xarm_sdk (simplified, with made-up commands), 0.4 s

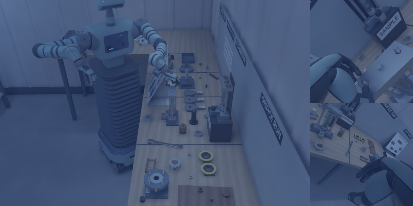R 470 -350 310, -1 1 -100, 94 34 0, 31, tips 13 18 104, 20 61 105, 5 61 106. L 649 95 214, 0 0 -100, -57 -82 0, 15, tips 14 -20 91, 14 -59 92, 5 -37 62. Base. Camera 1922 -783 1148, -71 42 -56, 53 85 -4
right.set_servo_cartesian([470.5, -349.9, 309.6, -179.8, -0.4, 110.0])
right.set_gripper_position(325)
right.move_thumb(12.6, 17.6, 104.5)
right.move_index(20.1, 60.9, 105.4)
right.move_middle(5.4, 61.0, 105.6)
left.set_servo_cartesian([649.2, 94.9, 213.7, -179.9, 0.0, -34.9])
left.set_gripper_position(158)
left.move_thumb(14.0, -20.2, 90.5)
left.move_index(14.2, -58.8, 91.5)
left.move_middle(5.5, -36.6, 62.0)
base.move(0.0, 0.0, 0.0)

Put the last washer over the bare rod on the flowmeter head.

right.set_gripper_position(326)
right.move_thumb(12.4, 17.5, 104.6)
right.move_index(20.3, 60.6, 105.9)
right.move_middle(5.4, 61.1, 105.5)
left.set_servo_cartesian([642.3, 113.5, 242.1, -180.2, -0.2, -38.1])
left.move_thumb(13.8, -19.5, 90.5)
left.move_index(14.2, -58.4, 91.5)
left.move_middle(5.5, -36.6, 62.8)
base.move(0.0, 0.2, 0.0)
